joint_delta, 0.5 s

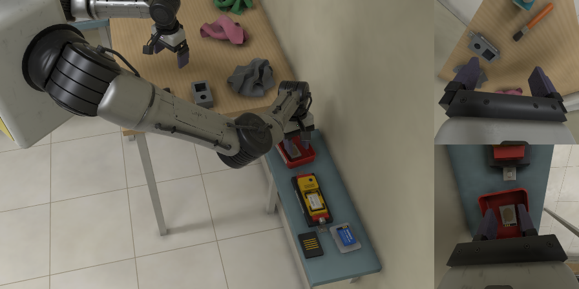R joints 40 31 -53 55 38 -85 -43, 536 -402 52, -16 -31 -94, -88 47 0, 41. L joints 45 18 -65 94 48 -98 63, 477 48 187, 0 0 -100, 0 100 0, 94. Torso joints 545. Base. Camera -227 -784 1133, 45 41 -79, 66 -75 -2

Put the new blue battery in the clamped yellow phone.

R444632534604552503477500 L500500500500500499500500 B500500500
